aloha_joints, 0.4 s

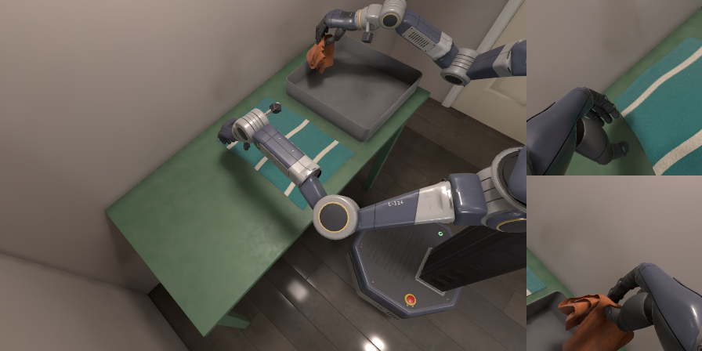R joints 36 48 -44 86 31 -53 5, 680 -207 1026, 46 10 -88, 86 18 47, 5, tips 14 35 124, 22 54 126, 10 55 128, -13 49 122, -28 49 109. L joints 29 71 -67 47 61 -54 0, 718 234 924, 2 0 -100, -97 24 -2, 39, tips 15 -20 125, 21 -74 125, 4 -73 125, -13 -74 121, -28 -76 109. Torso joints 592. Base. Camera 279 608 1707, 34 -35 -87, -81 -58 -8
[0.508, 1.237, -1.171, 0.822, 1.061, -0.948, -0.007, 0.40, 0.015, -0.020, 0.125, 0.021, -0.074, 0.125, 0.004, -0.073, 0.125, -0.013, -0.074, 0.121, -0.028, -0.076, 0.109, 0.627, 0.832, -0.775, 1.494, 0.533, -0.928, 0.091, 0.05, 0.014, 0.035, 0.124, 0.022, 0.054, 0.126, 0.010, 0.055, 0.128, -0.013, 0.049, 0.122, -0.028, 0.049, 0.109, 0.592, 0.000, 0.000, 0.000]

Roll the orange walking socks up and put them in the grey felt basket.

[0.492, 1.227, -1.179, 0.827, 1.035, -0.930, 0.036, 0.40, 0.015, -0.020, 0.125, 0.021, -0.073, 0.125, 0.004, -0.073, 0.125, -0.013, -0.074, 0.121, -0.028, -0.076, 0.109, 0.700, 0.691, -0.842, 1.393, 0.550, -0.718, -0.032, 0.00, 0.020, 0.073, 0.104, 0.020, 0.032, 0.115, 0.005, 0.040, 0.120, -0.013, 0.047, 0.122, -0.028, 0.049, 0.109, 0.592, 0.000, 0.000, 0.000]
